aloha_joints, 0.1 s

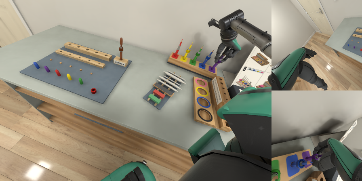R joints 91 91 -74 67 50 -95 76, 344 -770 913, -14 4 -99, -27 -96 0, 17, tips 16 31 124, 24 61 125, 6 64 126, -10 42 56, -22 41 51. L joints 147 49 -79 82 84 -114 45, 485 287 1289, 0 0 -100, -95 -30 0, 96, tips 15 12 123, 21 -106 124, 4 -106 125, -13 -107 122, -28 -104 102. Torso joints 173. Base. Head -32 39. Camera 165 -46 1211, 50 -42 -76, -52 -84 12
[2.571, 0.847, -1.378, 1.425, 1.469, -1.992, 0.783, 1.00, 0.015, 0.012, 0.123, 0.021, -0.106, 0.124, 0.004, -0.106, 0.125, -0.013, -0.107, 0.122, -0.028, -0.104, 0.102, 1.580, 1.585, -1.289, 1.171, 0.879, -1.655, 1.329, 0.17, 0.016, 0.031, 0.124, 0.024, 0.061, 0.125, 0.006, 0.064, 0.126, -0.010, 0.042, 0.056, -0.022, 0.041, 0.051, 0.173, 0.000, 0.000, 0.000, -0.566, 0.683]

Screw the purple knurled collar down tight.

[2.576, 0.843, -1.377, 1.418, 1.467, -1.994, 0.780, 1.00, 0.015, 0.012, 0.123, 0.021, -0.106, 0.124, 0.004, -0.106, 0.125, -0.013, -0.107, 0.122, -0.028, -0.104, 0.102, 1.599, 1.749, -1.343, 1.357, 0.971, -1.410, 1.045, 0.21, 0.016, 0.030, 0.124, 0.024, 0.063, 0.125, 0.006, 0.066, 0.126, -0.010, 0.042, 0.056, -0.021, 0.041, 0.051, 0.171, 0.000, 0.000, 0.000, -0.566, 0.681]
